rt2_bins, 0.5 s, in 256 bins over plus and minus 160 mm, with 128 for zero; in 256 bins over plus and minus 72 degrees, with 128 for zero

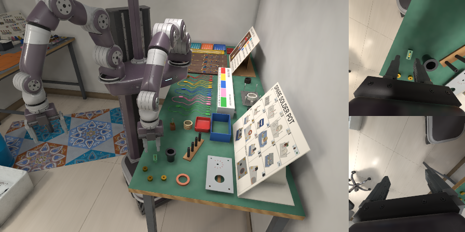R 238 -500 940, 0 0 -100, 0 100 0, 94. L 434 -163 873, 0 0 -100, 37 93 0, 38. Base. Camera 1022 -396 1482, -70 40 -58, 50 87 0

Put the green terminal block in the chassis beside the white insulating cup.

0 128 128 128 128 128 128 0 130 129 110 127 128 128 153 128 128 128
